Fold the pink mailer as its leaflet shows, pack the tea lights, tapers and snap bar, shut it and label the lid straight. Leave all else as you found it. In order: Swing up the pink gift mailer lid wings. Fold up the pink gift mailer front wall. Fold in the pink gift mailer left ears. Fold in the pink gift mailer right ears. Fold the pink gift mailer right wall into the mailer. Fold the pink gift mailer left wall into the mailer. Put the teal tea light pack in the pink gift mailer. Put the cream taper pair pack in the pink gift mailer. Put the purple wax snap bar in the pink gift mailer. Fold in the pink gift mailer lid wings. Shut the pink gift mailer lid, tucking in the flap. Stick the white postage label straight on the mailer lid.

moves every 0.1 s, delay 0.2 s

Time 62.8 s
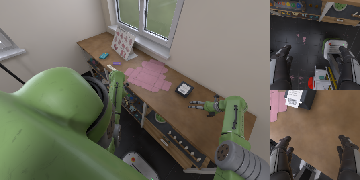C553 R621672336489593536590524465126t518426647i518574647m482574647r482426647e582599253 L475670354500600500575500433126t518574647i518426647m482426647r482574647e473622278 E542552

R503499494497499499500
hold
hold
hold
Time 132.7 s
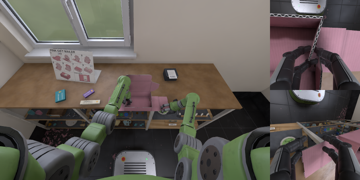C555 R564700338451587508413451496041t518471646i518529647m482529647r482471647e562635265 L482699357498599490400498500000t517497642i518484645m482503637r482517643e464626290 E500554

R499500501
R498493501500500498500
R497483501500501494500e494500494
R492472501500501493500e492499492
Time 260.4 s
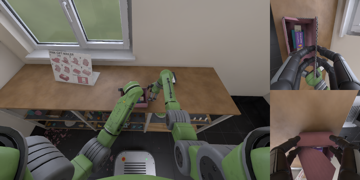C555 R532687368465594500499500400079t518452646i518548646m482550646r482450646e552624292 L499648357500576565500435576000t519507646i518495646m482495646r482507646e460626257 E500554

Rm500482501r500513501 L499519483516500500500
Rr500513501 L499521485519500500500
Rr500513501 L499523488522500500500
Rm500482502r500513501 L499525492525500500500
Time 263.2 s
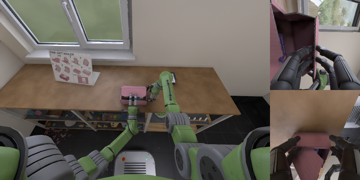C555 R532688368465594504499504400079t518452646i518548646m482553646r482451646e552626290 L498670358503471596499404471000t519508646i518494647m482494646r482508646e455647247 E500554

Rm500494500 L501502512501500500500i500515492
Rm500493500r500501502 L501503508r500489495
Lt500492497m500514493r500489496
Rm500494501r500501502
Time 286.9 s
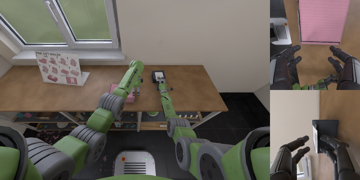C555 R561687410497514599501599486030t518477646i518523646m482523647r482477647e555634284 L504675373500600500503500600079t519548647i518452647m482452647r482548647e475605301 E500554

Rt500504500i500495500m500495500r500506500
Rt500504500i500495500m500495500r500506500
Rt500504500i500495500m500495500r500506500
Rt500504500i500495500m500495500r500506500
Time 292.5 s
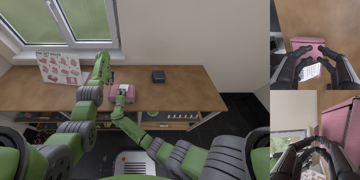C555 R476675370504522598500598478000t518494645i518504646m482505646r482495646e531644259 L450669388500600500502500600013t518515646i518486647m482486647r482514647e451601310 E500554

R501506496494500500500
hold
hold
L514501499
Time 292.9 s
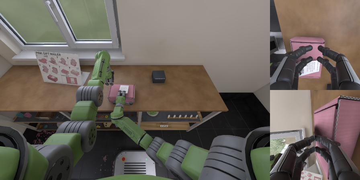C555 R476680369504531595499595470000t518494645i518504646m482505646r482495646e530644259 L450669388500600500502500600013t518515646i518486647m482486647r482514647e451601310 E500554

L527503500500501500500
L535504500
L535504500
L535505500
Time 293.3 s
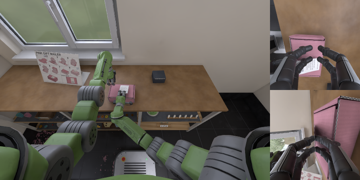C555 R476680369504531595499595469000t518494645i518504646m482505646r482495646e531644260 L455670388501600500502500600013t518515646i518486647m482486647r482514647e454601310 E500554

L534504500500501500500
L532506500
L529510500
L521519499
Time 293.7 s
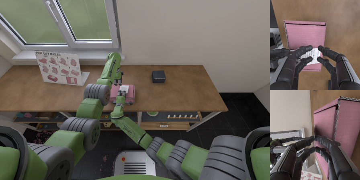C555 R476680369504531595499595469000t518494645i518504646m482505646r482495646e530644260 L469672388500600500503500600013t518515646i518486647m482486647r482514647e460600312 E500554

L510525499
L503521499
Rm500465475 L500513499
L500508498
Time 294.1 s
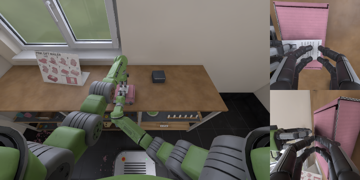C555 R476680369504531595499595469000t518494645i518504646m482505646r482495646e530644260 L477680389500600499503501600013t518515646i518486647m482486647r482514647e465599315 E500554

L500506497
L500505497
hold
Lr500501500
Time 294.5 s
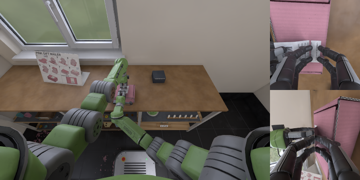C555 R476680369504531595499595469000t518495645i518504646m482505646r482495646e530644260 L478684389500600500503500600013t518515646i518485646m482486647r482514647e465599316 E500554

hold
hold
Li500501500r500502501
Rt500511494i500482490m500481489r500519490
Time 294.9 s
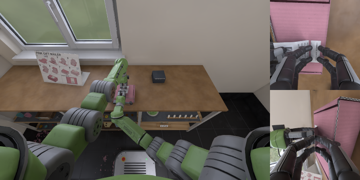C555 R476680369504531595499595469000t518495645i518504646m482505646r482495646e530644260 L478684389500600500503500600014t518515646i518485646m482485647r482513646e465599316 E500554

Rt500499500i500499500m500499500r500501500
Ri500501500m500501500r500499500 Lr500503501
Rt500499500i500501500m500501500r500499500
Rt500499499i500501499m500502499r500499499
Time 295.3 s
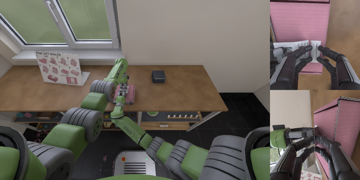C555 R476680369504531595499595469000t518493646i518506647m482506647r482494647e530644260 L478684389500600500503500600013t518515646i518485646m482485647r482513646e465599316 E500554

Rt500498499i500502499m500502499r500498499
Rt500491501i500511500m500511500r500490500
Rt500491501i500511500m500512500
Rt500494501i500507500m500512500 Lr500504501
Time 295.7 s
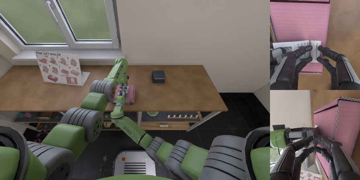C555 R476680369504531595499595469001t518491645i518508646m482508646r482492646e530644260 L478684390500600500503500600013t518515646i518485646m482486647r482514646e465599317 E500554

Ri500506501m500509500 Lr500504501
Ri500506501m500507501 Lr500504502
hold
Ri500506501
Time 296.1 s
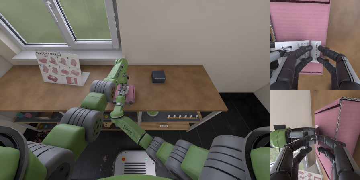C555 R476679370504531595499595469015t518483646i518514646m482518645r482483647e530644260 L477684390500600500503500600013t519515646i518485646m482485647r482514646e465599317 E500554

hold
Ri500506502m500504502 Li500501501
R500503494i500506502m500503502 Lr500505503
R500503486i500506502
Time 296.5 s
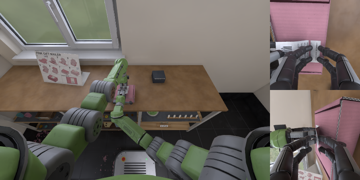C555 R476679370504531595499595469016t518483646i518515646m482519646r482483647e530644260 L477684390500600500503500600013t518515646i518486646m482485647r482513646e465599317 E500554

R500502480i500506501m500501501
R500501478 Lr500506502
R500500479m500498500
R499499480i500501500m500496499 Lr500507502
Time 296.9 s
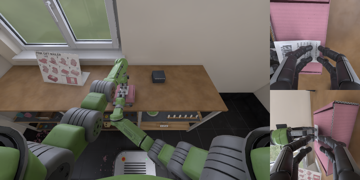C555 R476679364504531595499595469018t518483646i518517647m482521648r482483647e532645258 L478684390500600500503500600013t518515646i518486647m482486647r482513647e465599317 E500554

R499497477i500497499 Li500500499
R499494471i500496499 Lr500507502
R499489467 L500499497
R499488465 L500490494r500508502
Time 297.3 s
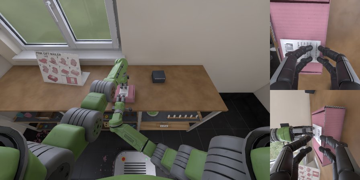C555 R475678355504531595499595469021t518483646i518520647m482518647r482483647e535646253 L478684390500600500503500600012t518515646i518486647m482486647r482513646e465599317 E500554

R500491473i500499500 L500487489r500507502
R500495485 L499490482r500499500
L499497477r500495499
L499499476
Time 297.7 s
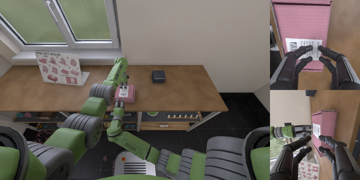C555 R475675342504531595499595469019t518483646i518518647m482517647r482483647e540647247 L478681387500600500503500600012t518515646i518486646m482486647r482520648e464601313 E500554

L499502481
L500505490r500498499
L501508497
L501509499
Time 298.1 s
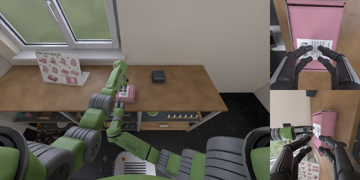C555 R475674342504531595499595469018t518483646i518517647m482517647r482483647e540647247 L477681379500600500503500600012t518515646i518486646m482486647r482515647e463608304 E500554

L501508499
hold
L500496498
L500489496t500500501
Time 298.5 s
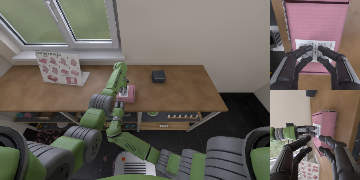C555 R475674342504531595499595469018t518483646i518517647m482517647r482483647e540647247 L477684379500600500503500600012t519514646i518486646m482486647r482513646e463609303 E500554

L500486492
L500491485
L499497479
L500499477
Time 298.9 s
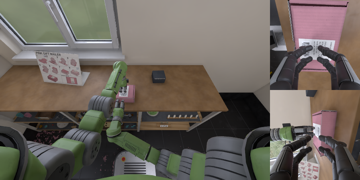C555 R475674342504531595499595469018t518483646i518517647m482517647r482483647e540647247 L477681377500600500503500600012t519515647i518486646m482486647r482514646e463609302 E500554

L500502482
L500506491
L500509497
L500510499
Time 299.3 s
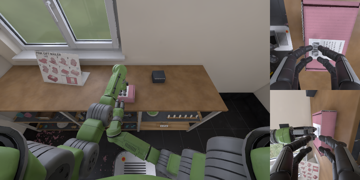C555 R475674342504531595499595469018t518483646i518517647m482517647r482483647e540647248 L477681370500600500503500600012t519514647i518486646m482486647r482514646e462614294 E500554

L500508499
hold
hold
Lt500501500
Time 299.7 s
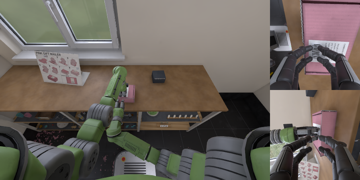C555 R475674342504531595499595469018t518483646i518517647m482517647r482483647e540647247 L477684369500600500503500600012t518514647i518486646m482486647r482514646e462615293 E500554

hold
hold
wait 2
R499499499 L500500500
hold
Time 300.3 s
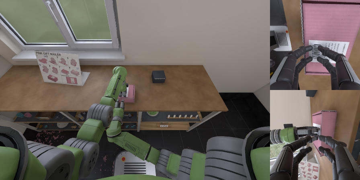C555 R475674342504531595499595469018t518483646i518517647m482517647r482483647e540647247 L477684369500600500503500600012t518514647i518486646m482486647r482514646e462615294 E500554

Lt500501500
L500500499r500501500
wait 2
L500502499
L500503499r500501501
Lt500502501
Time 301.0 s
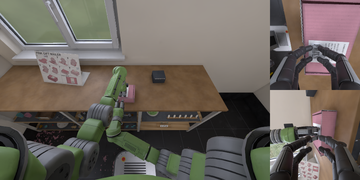C555 R475674342504531595499595469018t518483646i518517647m482517647r482483647e540647247 L477685369500600500503500600012t518514646i518486646m482486647r482514646e462615294 E500554

hold
hold
R510496496t500494500i500506500m500506500r500494500 L498482498t500509501i500493500m500493500r500509501
R519492491t500489500i500511500m500511500r500489500 L495463495t500517501i500488500m500486499r500516501
R525489487t500486500i500515500m500515500r500485500 L484455491t500517500i500484501m500483500r500518500
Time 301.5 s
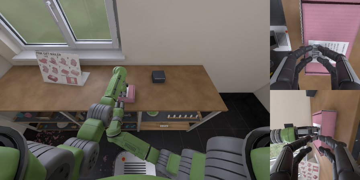C555 R475674343504531595499595469018t518483646i518517647m482517647r482483647e540647248 L477685370500600500503500600011t518514646i518486646m482486647r482513646e462615294 E500554

R525489486i500511500r500489500 L473461484i500486500m500487500
R524489487 L464465481r500506499
R523489489 L461469480t500501500i500496500
R524490489 L460475478
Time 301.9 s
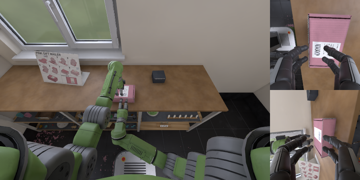C555 R483671338504532595499595468046t518469646i518531647m482531647r482469647e549648242 L470670366500600501503499600045t518532647i518471647m482470647r482531647e459611289 E500554

R524490489 L460479475
R524490489 L460484471
R524489488 L460487468
R524489488 L460489466
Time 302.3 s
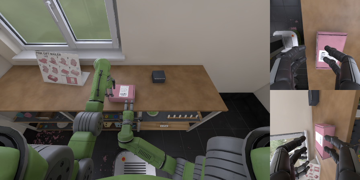C555 R493666334504532595499595468049t518467646i518533647m482533647r482467647e559647238 L454659358500600501503499600050t518533647i518467647m482467647r482533646e453610281 E500554

R522490489 L463490468e491503478
R514494493 L476494479e494504487
R506498497 L490497492e498502496
R501499500 Le499499501
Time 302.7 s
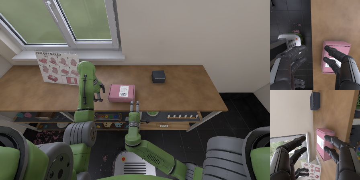C555 R503662330504531595499595469049t518467646i518533647m482533647r482467647e568645233 L438654345501600501503499600050t518533647i518467647m482467647r482533646e448610270 E500554

hold
hold
hold
hold
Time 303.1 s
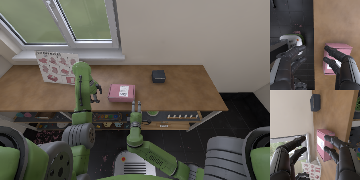C555 R504661329504531595499595469049t518467646i518533647m482533647r482467647e569645232 L435653343500600500503500600050t518533647i518467647m482467647r482533646e448610269 E500554

R500500498
hold
hold
hold
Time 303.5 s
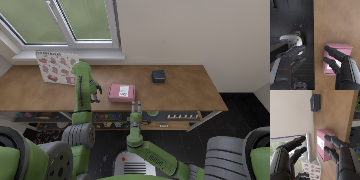C555 R504661329504531595499595469049t518467646i518533647m482533647r482467647e569645233 L435653343500600500503500600050t518533647i518467647m482467647r482533646e448610270 E500554

hold
hold
hold
hold
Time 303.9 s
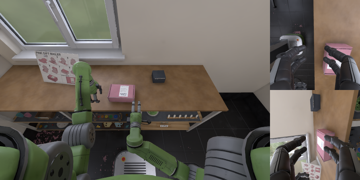C555 R504661329504531595499595469049t518467646i518533647m482533647r482467647e569645232 L435653343500600500503500600050t518533647i518467647m482467647r482533646e448610270 E500554

hold
hold
hold
hold
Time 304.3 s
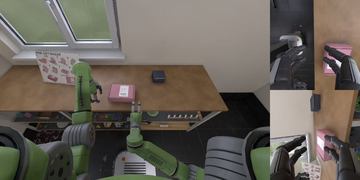C555 R504661329504531595499595469049t518467646i518533647m482533647r482467647e569645232 L435653343500600500503500600050t518533647i518467647m482467647r482533646e448610270 E500554

hold
hold
hold
hold
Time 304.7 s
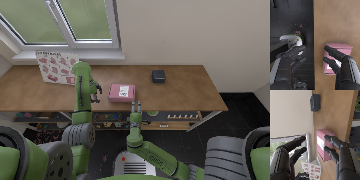C555 R504661329504531595499595469049t518467646i518533647m482533647r482467647e569645232 L435653343500600500503500600050t518533647i518467647m482467647r482533646e448610270 E500554

done
